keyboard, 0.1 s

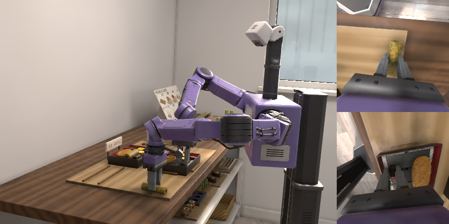R 82 484 1601, 0 100 0, -94 0 34, 19. L -31 504 1359, 0 100 0, -45 0 -89, 27. Base. Camera 542, 1 17 99, 100 -4 0

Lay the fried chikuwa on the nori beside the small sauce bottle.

R> z10 L> x1
